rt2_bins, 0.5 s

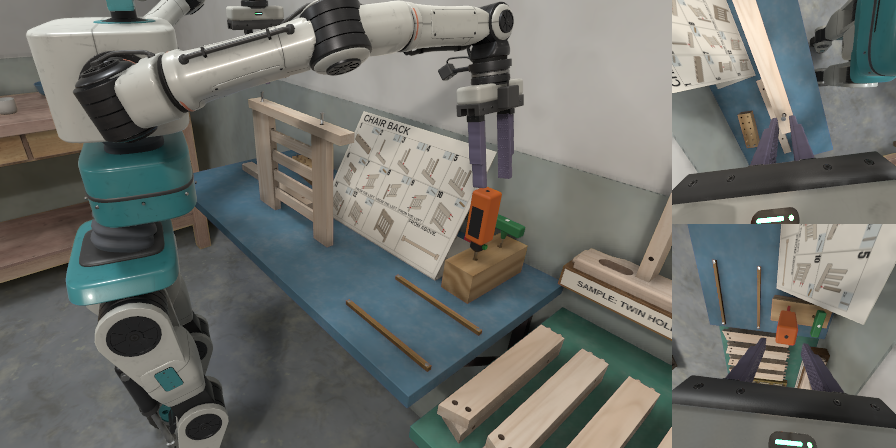R 646 -347 259, 6 -23 -97, 97 24 0, 66. L 352 207 358, 0 1 -100, -100 -9 0, 20. Base. Camera 97 -910 563, 34 81 -49, 92 -38 1

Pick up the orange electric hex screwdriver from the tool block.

0 131 128 125 128 128 128 124 128 128 128 128 128 128 214 128 128 128
